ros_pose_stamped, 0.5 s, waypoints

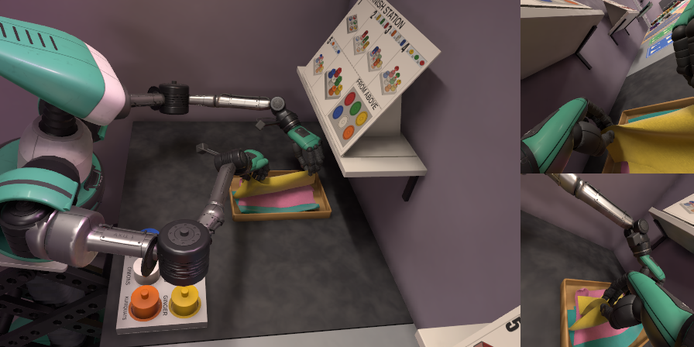R 537 146 874, 13 20 -97, 55 80 24, 0, tips 16 43 122, 21 58 125, 4 57 124, -12 54 122, -28 55 109. L 726 176 875, 25 -32 -91, -53 74 -41, 0, tips 16 -42 122, 22 -57 126, 5 -57 124, -13 -51 122, -28 -53 109. Base. Camera 386 -817 1694, 14 76 -64, 99 -11 10
right_pose: {position: {x: 0.5367, y: 0.1462, z: 0.8738}, orientation: {x: 0.294, y: 0.948, z: 0.119, w: 0.034}}
right_gripper: {position: 0.0000}
right_thumb: {thumb_x: 0.0161, thumb_y: 0.0431, thumb_z: 0.1218}
right_index: {index_x: 0.0206, index_y: 0.0580, index_z: 0.1253}
right_middle: {middle_x: 0.0043, middle_y: 0.0575, middle_z: 0.1244}
right_ring: {ring_x: -0.0124, ring_y: 0.0535, ring_z: 0.1215}
right_little: {little_x: -0.0279, little_y: 0.0551, little_z: 0.1094}
left_pose: {position: {x: 0.7264, y: 0.1759, z: 0.8750}, orientation: {x: -0.300, y: 0.931, z: -0.197, w: 0.072}}
left_gripper: {position: 0.0000}
left_thumb: {thumb_x: 0.0162, thumb_y: -0.0423, thumb_z: 0.1219}
left_index: {index_x: 0.0215, index_y: -0.0565, index_z: 0.1256}
left_middle: {middle_x: 0.0046, middle_y: -0.0572, middle_z: 0.1243}
left_ring: {ring_x: -0.0126, ring_y: -0.0512, ring_z: 0.1219}
left_little: {little_x: -0.0277, little_y: -0.0530, little_z: 0.1092}
base: {forward: 0.0000, left: 0.0000, turn_left: 0.000}

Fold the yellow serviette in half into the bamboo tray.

right_pose: {position: {x: 0.5257, y: 0.1808, z: 0.9149}, orientation: {x: 0.293, y: 0.947, z: 0.123, w: 0.038}}
right_gripper: {position: 0.0004}
right_thumb: {thumb_x: 0.0173, thumb_y: 0.0551, thumb_z: 0.1164}
right_index: {index_x: 0.0201, index_y: 0.0465, index_z: 0.1210}
right_middle: {middle_x: 0.0045, middle_y: 0.0533, middle_z: 0.1226}
right_ring: {ring_x: -0.0123, ring_y: 0.0528, ring_z: 0.1212}
right_little: {little_x: -0.0277, little_y: 0.0559, little_z: 0.1094}
left_pose: {position: {x: 0.7127, y: 0.2079, z: 0.9168}, orientation: {x: -0.295, y: 0.927, z: -0.219, w: 0.078}}
left_thumb: {thumb_x: 0.0171, thumb_y: -0.0553, thumb_z: 0.1158}
left_index: {index_x: 0.0203, index_y: -0.0438, index_z: 0.1205}
left_middle: {middle_x: 0.0047, middle_y: -0.0529, middle_z: 0.1223}
left_ring: {ring_x: -0.0126, ring_y: -0.0510, ring_z: 0.1218}
left_little: {little_x: -0.0276, little_y: -0.0529, little_z: 0.1092}
base: {forward: 0.0001, left: 0.0000, turn_left: 0.000}
